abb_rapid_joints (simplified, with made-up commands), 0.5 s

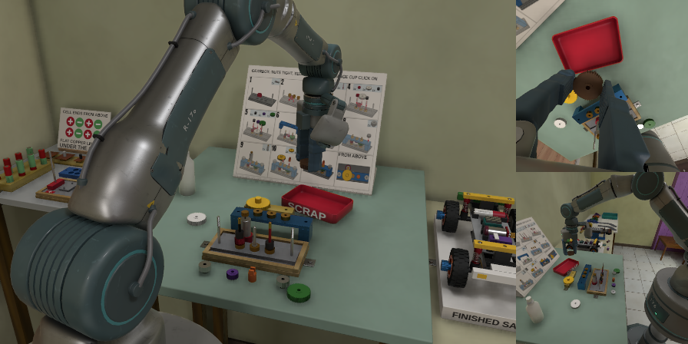R joints 33 44 73 1 63 -142, 589 -363 148, 1 1 -100, -95 -32 -1, 44. Torso joints 317. Base. Camera -412 -162 579, 91 -6 -40, -7 -100 0
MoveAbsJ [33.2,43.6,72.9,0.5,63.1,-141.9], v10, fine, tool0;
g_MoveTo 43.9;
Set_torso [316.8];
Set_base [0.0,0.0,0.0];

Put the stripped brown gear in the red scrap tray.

MoveAbsJ [34.1,57.0,56.2,0.9,65.6,-153.4], v200, fine, tool0;
g_MoveTo 38.4;
Set_base [0.0,-0.1,0.0];
